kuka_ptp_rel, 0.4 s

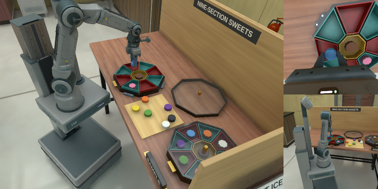R joints -41 11 32 111 -6 60 12, 210 395 74, 0 0 -100, 89 -45 0, 39. Torso joints 325. Base. Camera 914 -368 790, -46 56 -69, 75 66 3

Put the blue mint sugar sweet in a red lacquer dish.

PTP_REL {A1 -1.49, A2 0.78, A3 0.75, A4 0.30, A5 -0.75, A6 -1.21, A7 1.54}
GRIP(38.8)
